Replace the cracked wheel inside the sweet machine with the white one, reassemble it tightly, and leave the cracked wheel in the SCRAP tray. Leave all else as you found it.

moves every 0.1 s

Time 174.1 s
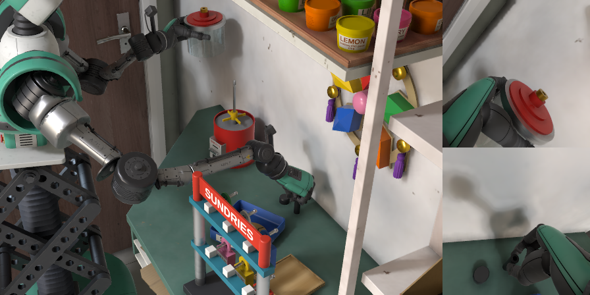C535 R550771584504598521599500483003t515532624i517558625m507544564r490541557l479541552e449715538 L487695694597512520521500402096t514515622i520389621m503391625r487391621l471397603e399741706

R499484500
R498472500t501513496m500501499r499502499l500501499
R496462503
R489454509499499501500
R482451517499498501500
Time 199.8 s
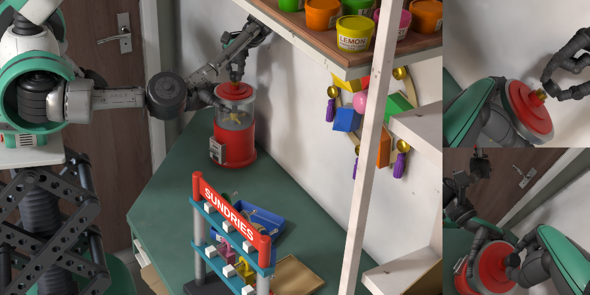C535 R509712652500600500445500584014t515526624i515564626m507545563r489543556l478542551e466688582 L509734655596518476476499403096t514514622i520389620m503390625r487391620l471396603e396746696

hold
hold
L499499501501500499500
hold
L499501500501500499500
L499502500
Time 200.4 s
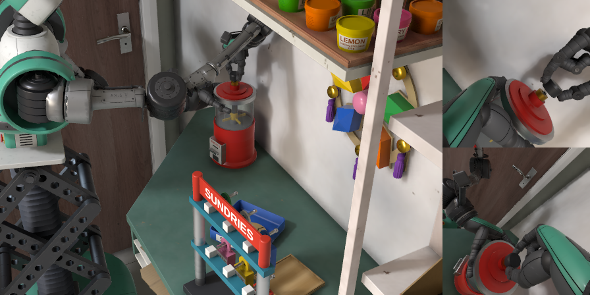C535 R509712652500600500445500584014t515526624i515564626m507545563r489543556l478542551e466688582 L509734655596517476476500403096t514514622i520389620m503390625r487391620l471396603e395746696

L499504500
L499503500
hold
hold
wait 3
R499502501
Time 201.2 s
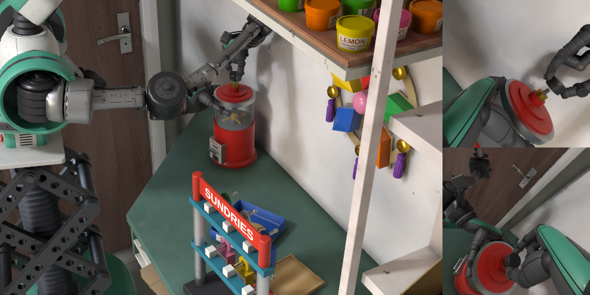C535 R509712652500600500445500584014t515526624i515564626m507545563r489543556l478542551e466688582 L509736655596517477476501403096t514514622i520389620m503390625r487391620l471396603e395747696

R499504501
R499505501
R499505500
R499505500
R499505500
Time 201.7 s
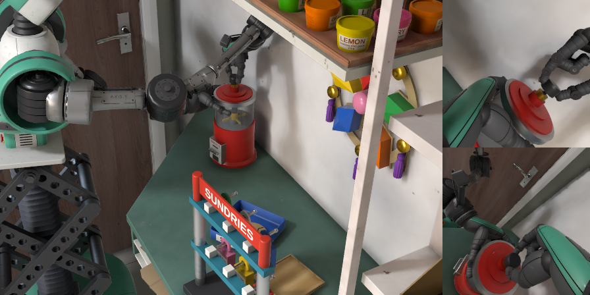C535 R509715653500600500445500584014t515526624i515564626m507545563r489543556l478542551e466689582 L509736655596517476476500403096t514514622i520389620m503390625r487391620l471396603e395747696

R499503500
hold
hold
R500500499500503500500
R500500498500509500500
R501500498500527501500
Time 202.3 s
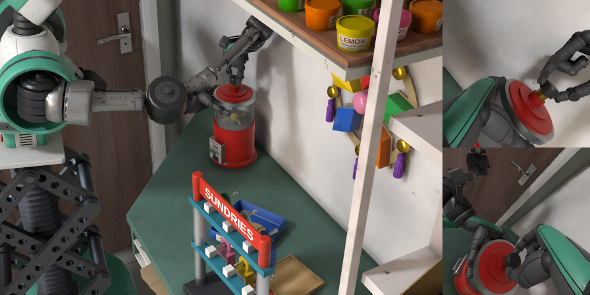C535 R509716653500600500448500585014t515526624i515564626m507545563r489543556l478542551e466691580 L509736655596517476476500403096t514514622i520389620m503390625r487391620l471396603e395747696

R501500498500546501500
R500500498501556501500
R499500498501559500500e495508457
R499500499501559501500 Lr501510503
R499500499501559501500
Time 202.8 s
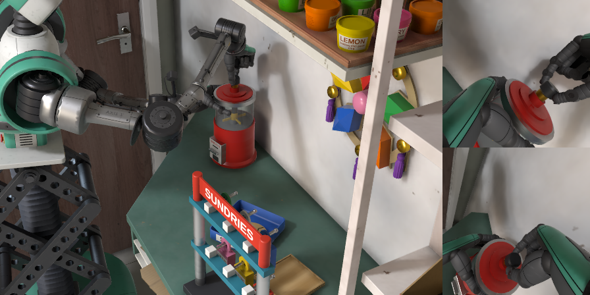C535 R509716652500600499537501593013t515527624i515565626m507545563r489543556l478542551e464696561 L509736656596517476476500403096t514514622i520389620m503390625r487391620l471396603e395747696

R499500499501559501500
R499500499500559500500
R499500499500559501500t502512497i503483495 Lt498475504r501511503l501502501
R498501499500559501500
R498501499499559501500
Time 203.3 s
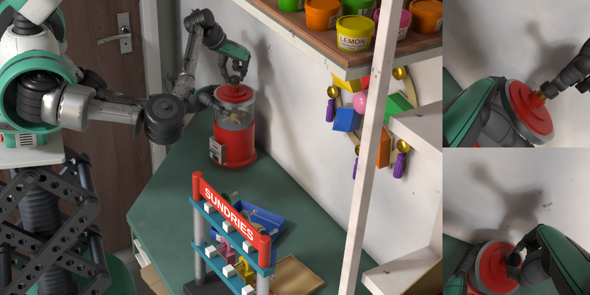C535 R509716652499600501599500517013t516527624i515566626m507545563r489543556l478542551e466694568 L509736656596517477476500403096t514514622i520389620m503390625r487391621l471396603e395747696

R498501500499559501500e501484549
R497502501499559501500e499466547
R497502501499555501500e496449543
R498501500499537501500e494459527
hold
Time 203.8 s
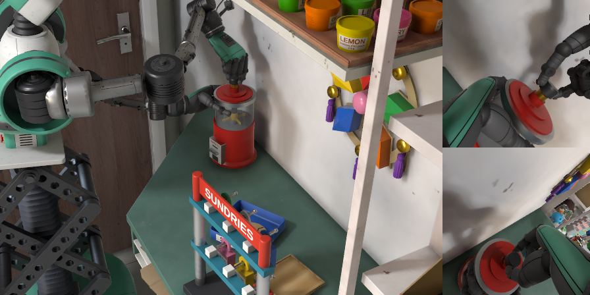C535 R509716652501600501574500433013t516527624i515565626m507545563r489543556l478542551e465678588 L509736655596517477476501403096t514514622i520389620m503390625r487391621l471396603e395747696

R498501500
hold
Rt500509497i501487496
R498502501t500503499i501496499
R498503500499498500500t499500500i500501500e500495497
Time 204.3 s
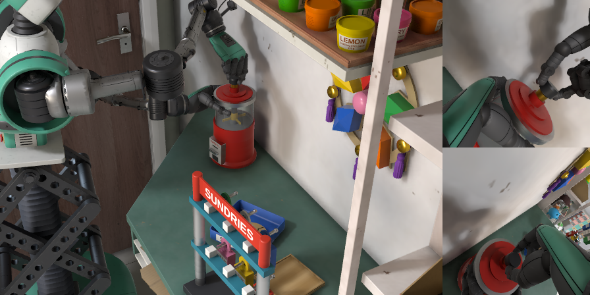C535 R509716652500600500572500431014t516526624i515565626m507545563r489543556l478542551e465677589 L509736655596517476476501403096t514514622i520389620m503390625r487391621l471396603e395746696

Rt500499500i501501500e500494497
R498501500500494500500t500498500i500501500e501491493
R499499501500475500500t500497500i500502500e503486477
R499498500500455500500t500495500i500506499m500499502r500499501l500499501
R499498499500444500500i500507499m500499505r500499502l500500503
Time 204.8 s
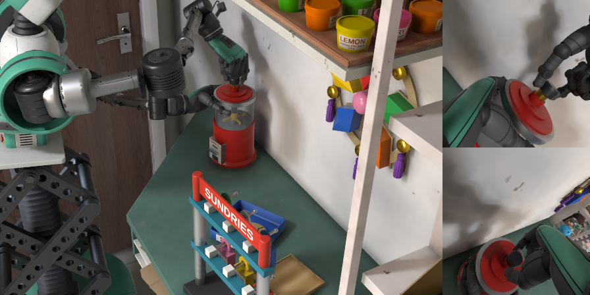C535 R509716652500600500591500458020t516523624i515570626m507545564r490543556l478542551e466672580 L509736656596517476476500403096t514514622i520389620m503390625r487391621l471396603e395747696

R499499498500441500500i500504499m499498507r500498506l500499504
R500498499500441499500t499500500i499500500m499499507r500499504l502497504
R500498500501441499500m500500505r501497504l501498504e496511456
R500498500501442499500m500500503r501498504l501499503
R500498499501443499500i500499500r500499503l500500503
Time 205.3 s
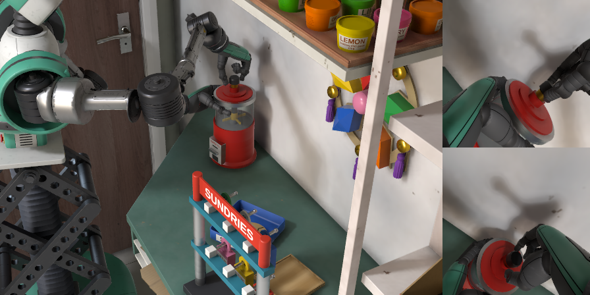C535 R509717652499600499583501556022t515521624i515574625m506543573r490539563l479539558e465677557 L509736655596517476476500403096t514514622i520389620m503390625r487391621l471396603e395747696

R501498499501445499500m500500501
R501499500501446499500r500501501
R501500500500446500500r500501501 Li501505502m502516502r500511503l499502501
R500500500500445500500r500501501
R500500500500443499500e505503541
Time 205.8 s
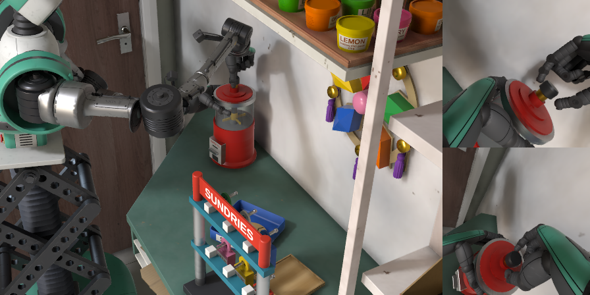C535 R509717652500600499502501600022t515521624i515573625m506543574r490540565l478539559e466685561 L509736655596517477476501403096t514514622i520389620m503390625r487391621l471397603e395747696

R500500501500442499500
R499499501501455499500
R498500501501477500500
R499499499
hold
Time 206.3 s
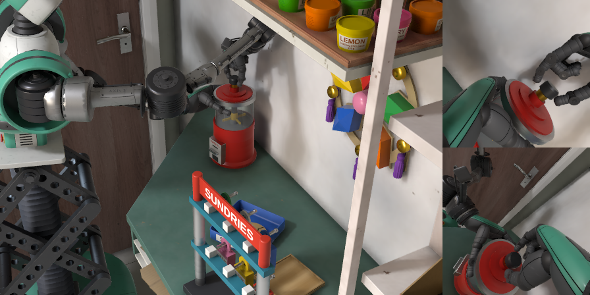C535 R509717652500600501445499583022t515521624i515573625m506543574r490540566l478539559e466683578 L509736656596517476476500403096t514514622i520389620m503391625r487391621l471397603e395747696

hold
hold
Rt500502500i500497500
R500500500499501500500t500508500i500491500
R501500499499502500500t500502500i500498500
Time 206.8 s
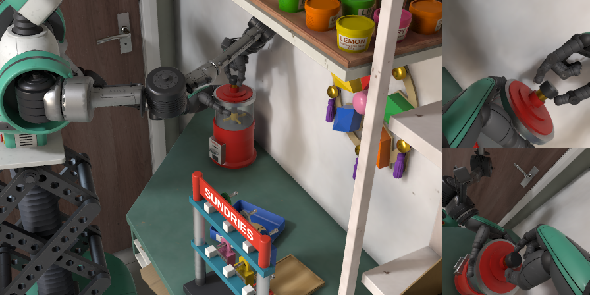C535 R509716652500600500445500584017t515524624i515570625m506543574r490540566l478539559e466683578 L509736655596517476476501403096t514514622i520389620m503391625r487391621l471397603e395747696

R500500499499503499500t500509498i501492498m500500499r500500499l501500499
R500499499500508499500t501515496i502485495m500500497r500500497l501500497
R500499499500527500500t502518495i503481494
R500498499500546500500i503482495m500500497r500500497l501500497e499501451
R499498499501555500500t502517495m500500497r500500497 Lt496475504m502515501r501511503l501501501
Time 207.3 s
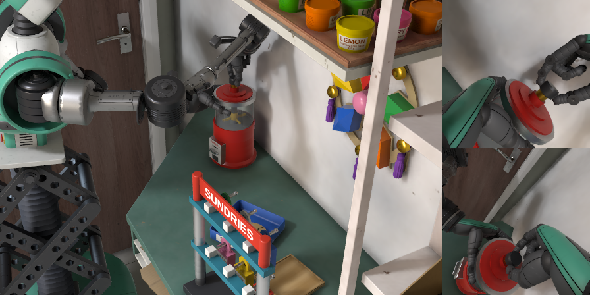C535 R509717652500600498477502597012t515528623i516567625m507543570r490540562l479539556e466684567 L509736656596517476476501403096t514514622i520389620m503391625r487391621l471397603e395747696

R499498499502556500500m500500497l500500498
R499498500502555500500m500500497r500500497l500500498
R499498500501555500500m500500497l500500498 Lt498475504l500503502
R499498500501555500500m500500497r500501497l500501498e499481499
R499499500501556501500
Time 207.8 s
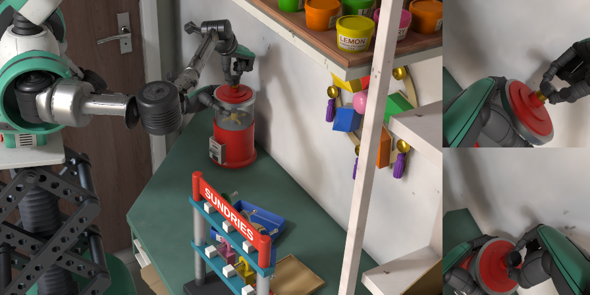C535 R509717652500600499567501574012t514528623i516567625m507543565r491540558l479539553e464678555 L509736655596517476476500403096t513514622i520389620m503390625r487391621l471396603e395747696

R499499500501557501500t503516496m500501498l500501499
R499499500500558500500r499501499l500501499e504486535
R499500500500559500500 Lt499475505l500502501
R499500500500559500500
R499500500500548500500t503517495m500501499r500501499l500501499e499495545
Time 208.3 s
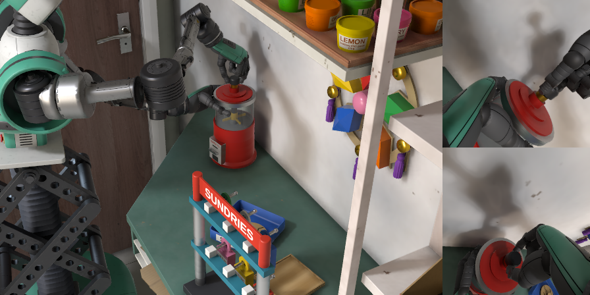C535 R509717652500600500598500483012t515528624i516567625m507544563r490542557l478541552e466673572 L509736656596517477476500403096t513515621i520389621m503391625r487391621l471397603e395747696

R499500500500533500500
R499500499500523500500 Lt500474505m502514502r500510502
R499500499500520501500
R499500500499520501500e496498521
R499500500499519500500e495492520
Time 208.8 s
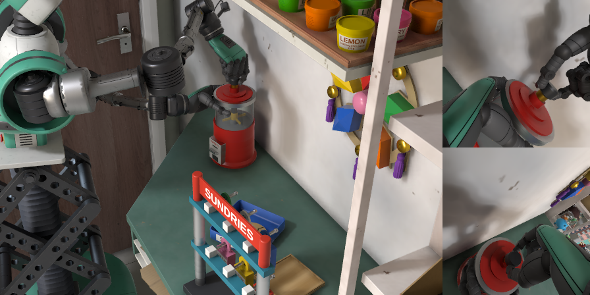C535 R509717652500600500580500440013t515528624i516567625m507545563r490542556l478542551e465672585 L509736655596517477476501403096t513515621i520390621m504391625r487392621l471397603e395747696

R499500500500514500500 Lt501474505
hold
Rt504517495i501483495r500501500
hold
Rt504516496i502485496
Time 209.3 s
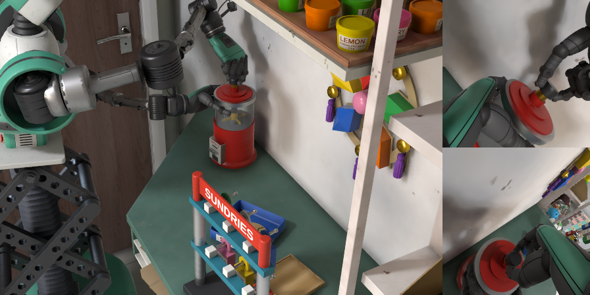C535 R509716652500600500572500430013t516528624i515567625m507545563r490543556l478542551e464670589 L509736655596517476476501403096t515515622i520389621m504391625r487392621l471397603e395747696

Rt501507498i501493498
R500500499500498500500t499500500i501500500r500499500
Rt499499500i501501500
R500500500500497500500t499499500i500501500 Lt498474504
R500500500500482499500t499499500i500502500
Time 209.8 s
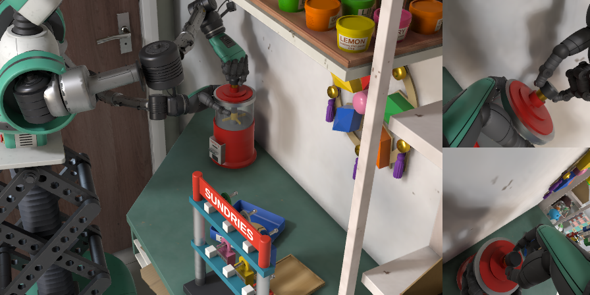C535 R509717652500600500574500432016t516525624i516569625m507545563r490542556l478542551e464670588 L509736655596517476476500403096t515515622i520389620m504391625r487392621l471397603e395747696

R500500500500460499500t499498500i500502500e505495460
R499498499500446499500t500498500
R499498498500441500500t500497500m500500501r500500501l500500501e502500446
R499498499500441500500m500499505r500499504l500498504
R499498500500441499500t500498500i499501500m500498507l500499503
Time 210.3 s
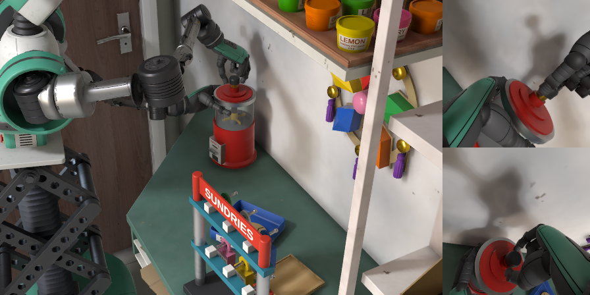C535 R509717652500600499600500502020t515523624i516571625m507545563r490542557l478542551e465670566 L509736655596517476476501403096t515514622i520388620m504390625r487391621l471397603e395747696

R499498500501442499500m500498508r500499507l501498505e496513462
R500499499501444499500i499501500m500500506r500499505l500500503
R501498499501446500500t500499500i500501500r500499505l500500503
R501499500500447500500r500500502l500500502 Lt497475504i501506502m502516501r501511503
R501499500500446500500m500500501l501499503
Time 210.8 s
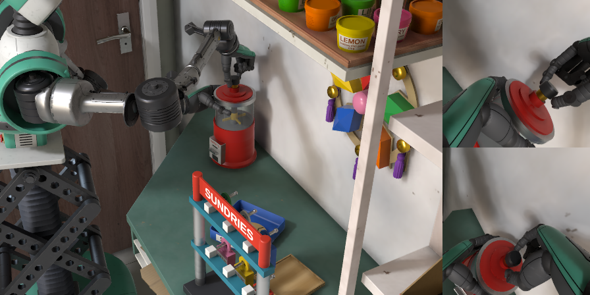C535 R509717652500600498546502589022t515521624i515573625m507544573r490540565l478540558e464678555 L509736655596517476476501403096t515514622i520388620m504390625r487391621l471397603e395747696

R500500501500445500500l501499502
R500500500501444500500e506509536
R500500501501443499500
R499499500501448499500
R498500501500468500500 L499499500
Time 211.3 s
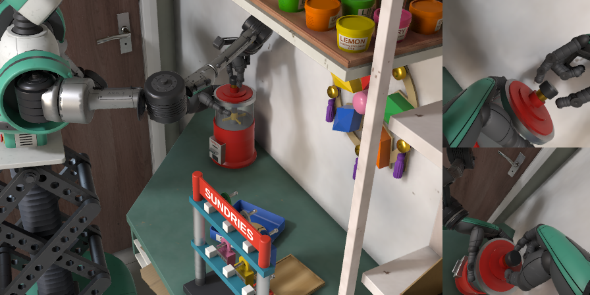C535 R509717652500600500454500589022t515521624i515573625m507543574r490540566l479539560e467682574 L509736655596517477476500403096t514514622i520389620m504390625r487391621l471397603e395747696

R498499500499488500500
R499499499
hold
Rt500503500i500498500
R500500500500501499500t500509500i500492500
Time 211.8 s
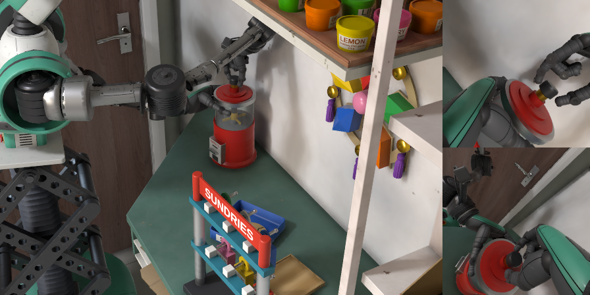C535 R509717652500600499445500583021t515521624i515572625m507543574r490540566l479539560e466681578 L509736655596517477476501403096t514514622i520389620m504390625r487391621l471397603e395747696

R500500500500502499500t500502500i500499500
R500499499500503500500i500501500
R500499499500509500500t500503500i500501500
R500499499500529500500t500504500i499501500e500502464
R500499499501547500500t500504500
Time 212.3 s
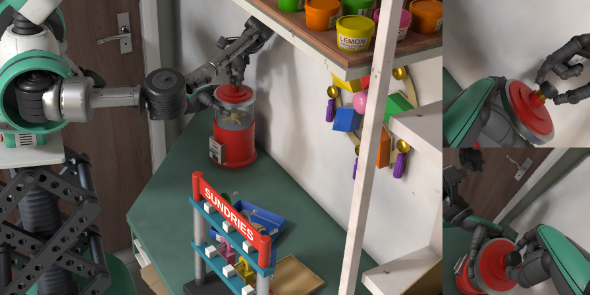C535 R510717652501600499461501592014t515527624i515570625m507544574r490540566l479539560e467682572 L509736656596517476476501403096t514514622i520389620m504390625r487391621l471397603e395747696

R498498499502556500500i500498500 Lt496474504l501501501
R498499500502556500500t501509498i501489498m500500498r500500499l500500498e493487459
R498499501501554500500t502516495i502482495m500500497r500500497
R498499501501552500500t503518494i503481495m500500497l501500497 Lt498475504l500503502
R498499501501552501500t502518494m500500497r500500497
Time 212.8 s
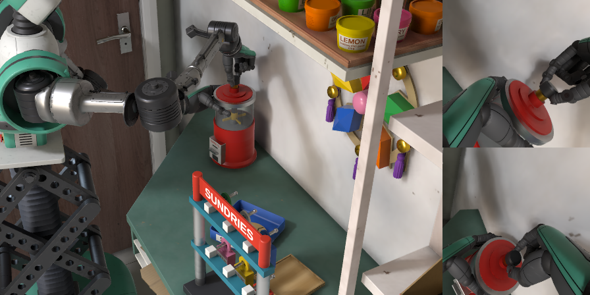C535 R509717651501600499544501590011t515530624i515568625m507544571r490540564l479539558e464676554 L508736655596517476476501403096t512514622i520389620m504390625r487391621l471396602e395746696

R499499500502553501500m500500497r500500497l501501497
R499499501501555501500i502482495m500500497r500500497e503483524 Lt500475504
R499500501500557500500t504518495m500500497r500500497l500500498
R500500501500559500500m500500497r500500497l500500498
R500500500500560501500e501489553
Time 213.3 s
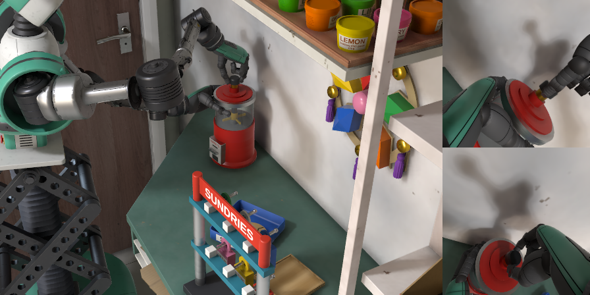C535 R509717652501600501600499506011t514530624i516567625m507544566r491540559l479540554e465669566 L508736655596517477476501403096t513514622i521389620m504390625r487391621l471396603e395747696

R500501500500560501500t504519494m500500497r499501498l500501498
R500501500499560501500
R500501500499546501500
R500501499499524501500i502485496m500501499r500501499l500501499
hold
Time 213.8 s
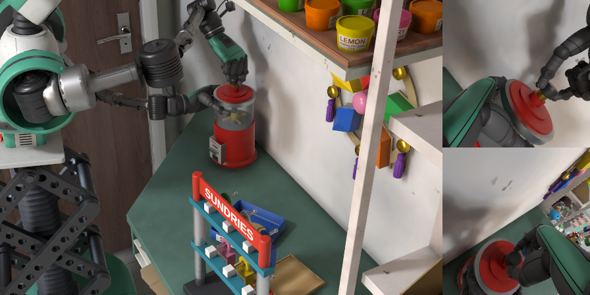C535 R509716652501600500573499432011t514529624i516566625m507544563r490541557l479541552e464669588 L508736656596517476476500403096t513514622i521389620m504390625r487391621l471396603e395747696

hold
R500500499500500500500i501485495r500502499 Lt500475504m501516502l500502501
hold
hold
hold
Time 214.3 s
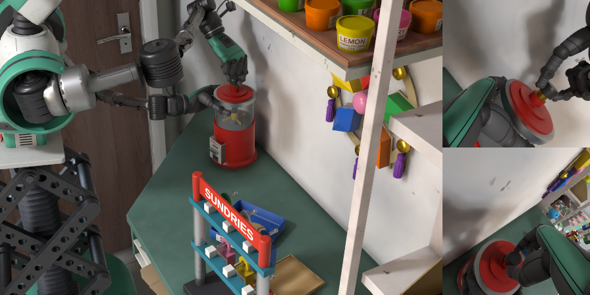C535 R509716652502600500572498431011t514529624i515566625m507545563r490543556l478542551e464669588 L508736656596517477476501403096t514514622i520389620m503390625r487391621l471397603e395747696

hold
R500500499500499501500t502511497i501491498
R500501499500498502500t500501500i500499500
R499501499499498502500t500499500i500501500
R499501499499494501500t500499500i500502500
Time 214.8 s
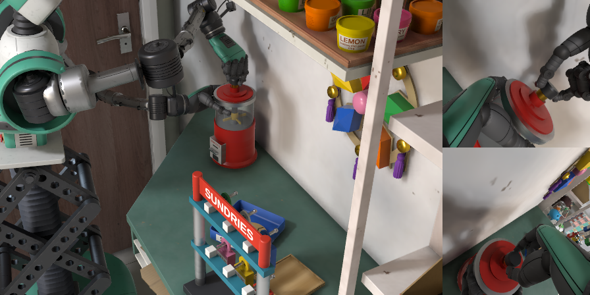C535 R510716652501600500573499432014t514527625i515568625m507545563r490543556l478542551e464669588 L509736655596517476476501403096t515514622i520389620m503390625r487391621l471397603e395747696

R499501500499475500500t500499500i500502500
R500499500500455500500t500498500i500502500
R499498499500444500500t500494500i500504500m500499504r500499502l500499502e504498447
R498498498500441500500i500504500m500499506r500498506l501498505
R498499499500441500500i500502500m500500506r500499504l500499504
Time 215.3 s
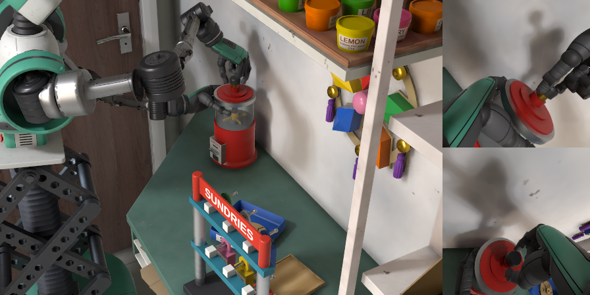C535 R510717652500600499600500497021t514521625i515573625m507544566r490542558l478540553e465669569 L509736655596517476476501403096t515514622i520389620m503390625r487391621l471397603e395746696

R499499500500441500500m500500506r500497504e496510455
R500498500500442499500m499500505r500498504l500500502
R500498500501444499500m499500504 Lt497475504i500506502r501510502
R500499500501447500500m500500502r500500502
R501499500501448500500r500500502l500500502
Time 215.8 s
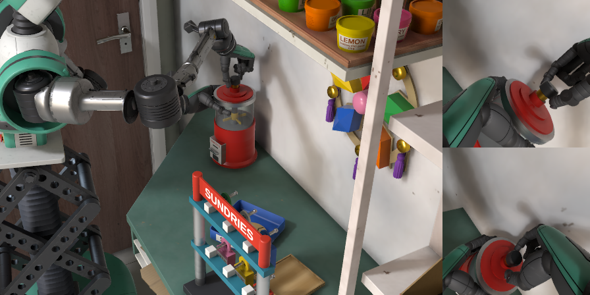C535 R509717652500600499558501582023t514520625i515573625m506543573r490539564l478540557e464676554 L508736655596517476476501403096t515514622i520389620m503390625r487391621l471397603e395746696

R501499500501448500500t500501500m500500501
R500500500500446500500r500501501
R500500500500444499500r500501501l501499501e506508538
R499500501500442499500l501499501
R499499501500451499500
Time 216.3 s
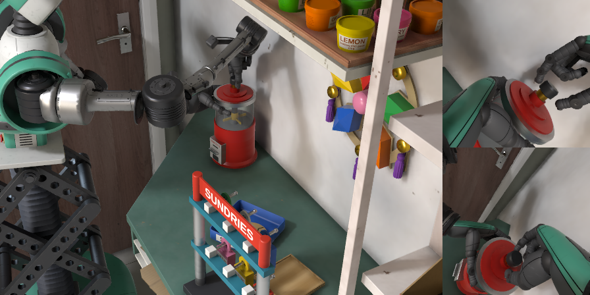C535 R510717651500600499467501594022t515521625i515573625m506543574r490540566l479539559e466682569 L509736655596517477476501403096t514514622i520389620m503390625r487391621l471397603e395747696

R498499501500472500500
hold
hold
hold
Rt500505500i500496500
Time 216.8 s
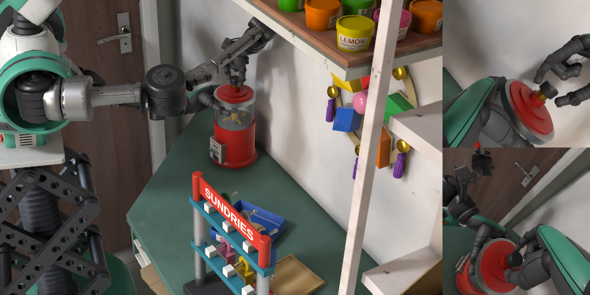C535 R509717651500600500445500583022t515521625i515573625m506543574r490540566l479539559e466681578 L509736655596517477476501403096t514514622i520389620m503390625r487391621l471396603e395747696

R501499501500502500500i500490500
R501499501500503500500t500505500
R500499500500503500500t500505500i500495500
R500500499500512499500t500505500i500501500
R501499499500533500500t501506498i501492498m500500499r500500499e500501460
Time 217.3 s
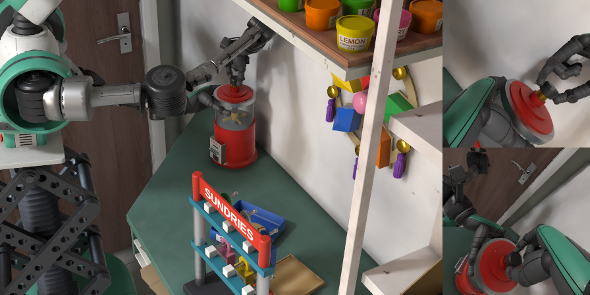C535 R510717652500600499451501587013t514527625i515568626m506543574r490540566l479539559e467682575 L509736655596517476476501403096t514514622i520389620m503390625r487391621l471396603e395747696

R500499499501550500500t502513496i503483495m500500497r500500497l500500498
R499499499501556500500t502518494i504477493l501500497
R499499499502556500500i503478493m500500497r500500497e493486461
R499499500502554501500i502478493m500500497r500500497l501501497
R498499500501552501500m500500497r500500497
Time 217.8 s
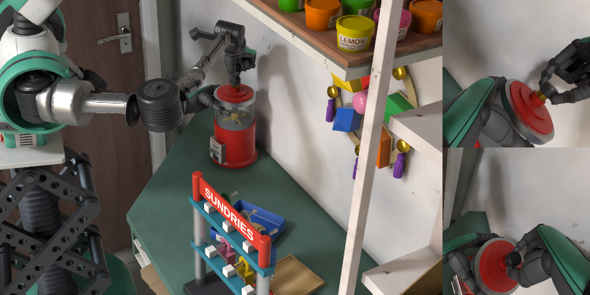C535 R510717652500600499531500595011t515528624i516566626m506543570r490540563l479539557e464677555 L509736655596517476476501403096t514514622i520389620m503390625r487391621l471396603e395747696

R498499500500552500500m500500497r500500497l500500498
R499499500500553500500m500500497r500500497l500500498
R499500500500556500500e502481525
R499500500500558501500m500500497r499501498l500501498
R499500500500559501500
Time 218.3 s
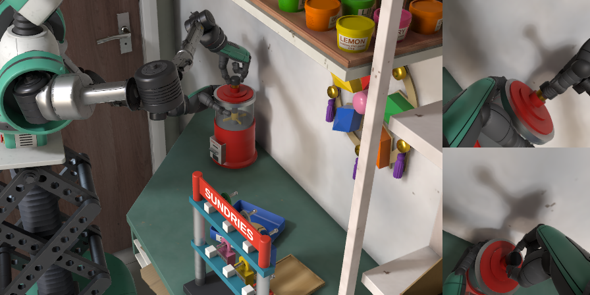C535 R510717652500600500598500522011t515528624i515566626m506543565r490540558l479540553e464669563 L509736655596517477476501403096t514514622i520389620m503390625r487391621l471396603e395747696

R499500500500560501500e500491552
R499500500499560500500m500501498r500501499l500501499
R499501500499558501500
R498501500499541501500
R498500500499519501500t501519494m500501500r500501499
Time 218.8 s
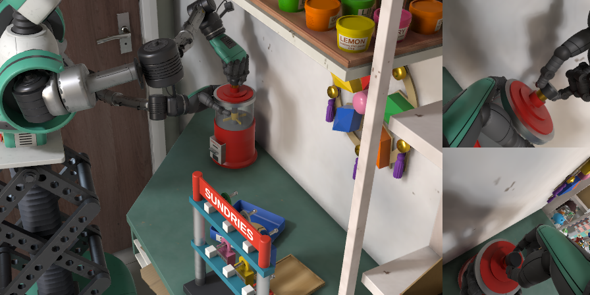C535 R510717652501600501577500437012t515527624i515565625m506544563r490541557l478541551e464668587 L508736655596517476476501403096t514514622i520389620m503390625r487391621l471396603e395746696

hold
hold
Rt501516495i503483494r500501499
R499500500500498500500t500507498i501493498
R499500500500497500500t500499500i500501500r500499500
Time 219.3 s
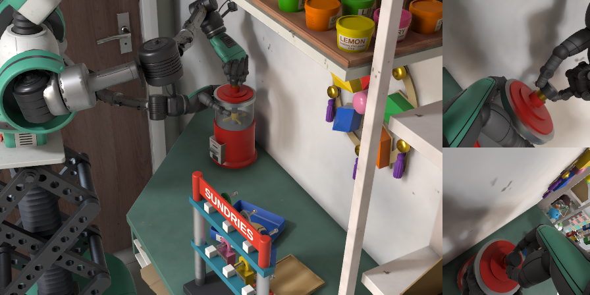C535 R510717652500600500573500431013t515527624i515566625m506545563r490543556l478541551e463668589 L509736655596517477476501403096t514514622i520389620m503390625r487391621l471396603e395746696

R499500499500494500500
R499500500500476500500t500498500i500501500 Lt496475504i501506502m502516501r501509502
R500499500500455500500t500498500i500501500e505494457
R499498499500443499500t500496500i500504500r500500501
R499498499500441499500t500496500i501505500m500499505r500500503l501498503
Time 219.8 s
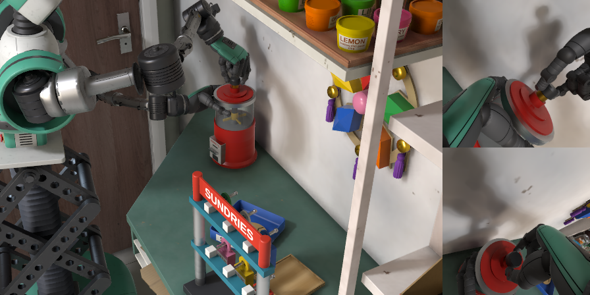C535 R510717652500600500597500477018t515524624i515569626m506545563r490541556l478541551e465667574 L509736655596517476476501403096t513514622i521389620m504390625r487391621l471396603e395747696

R499498500500441499500i500504500m500499506r500499503l500498505e498506448
R500499500500442499500m500500506r500499506
R500498499500443499500m500500506 Lt499475504r500509502
R500498499500445499500m500499505r500499503l501500502
R501498499501447500500m500500502r500500502
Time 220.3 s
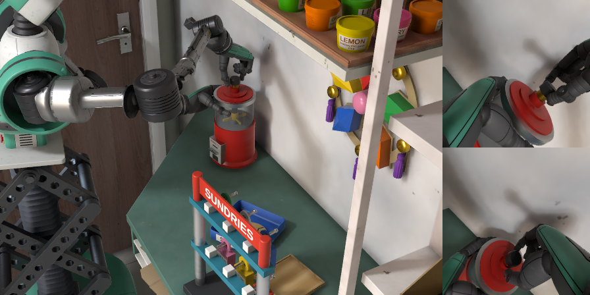C535 R509717652500600498571501570022t515521624i515573626m506544572r490540563l478539556e464673555 L509736655596517476476501403096t513514622i521389620m504390625r487391621l471396603e395747696

R501499500501449500500i500499500m500500502r500500502l500500502
R501499500501448500500l500500502e504516512
R501500500500446500500r500500502
R501499500500444500500 Lt500475504
R500501501500442499500l500500501
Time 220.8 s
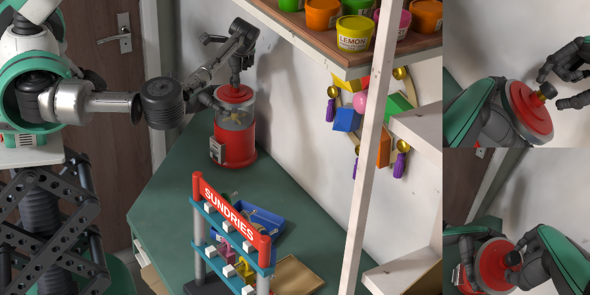C535 R510717651500600499496501600022t515521624i515573626m506544574r490540566l479539559e466681564 L509736655596517477476501403096t513514622i520389620m504390625r487391621l471396603e395747696

R499500501500451499500
R498500501500472500500
hold
hold
hold
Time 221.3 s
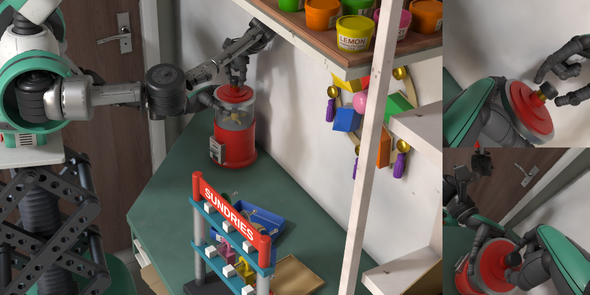C535 R510717652500600500445500583022t515521624i515573626m506544574r490540566l478539560e466681578 L509736655596517477476501403096t514514622i520389620m504390625r487391621l471396603e395747696

hold
hold
Rt500501501i500497500
R499499500500501499500t500507501i500494500
R499499500500502499500t500505500i500494500
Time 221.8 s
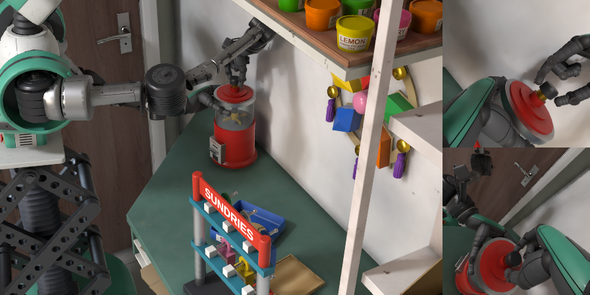C535 R510717652500600500445500584018t515523625i515570626m506544574r490540566l478539560e466681578 L509736655596517477476501403096t514514622i520389620m504390625r487391621l471396603e395747696

R500499499500503500500t500506500i500494500
R500499499500505500500t500504499i501495499
R500499499500522500500t501511497i502488497m500500498r500500498l501500498e501500472
R500499499500543500500t502518495i503481494m500500497r500500497
R499499498501554500500t502520494i503479493m500500497l501500497e496493446
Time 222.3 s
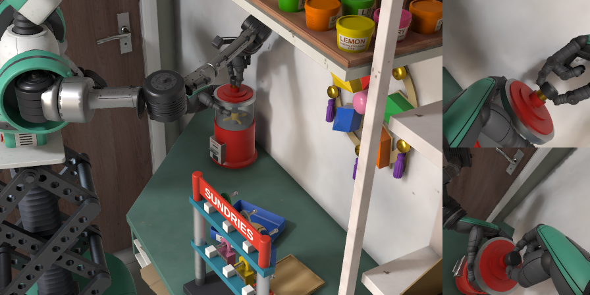C535 R510717652501600499473502596013t515528624i516568626m507544572r490540565l479539558e466681567 L509736656596517476476501403096t514514622i520389620m504390625r487391621l471396603e395747696

R499498499502555500500t502520494m500500497r500500497
R499498500502553501500i502479493m500500497r500500497l500500497
R499499500502552501500t503519494m500500497r500500497
R499499500501552500500m500500497r500500497l500500498
R499499500501553500500m500500497r500500497l500501498
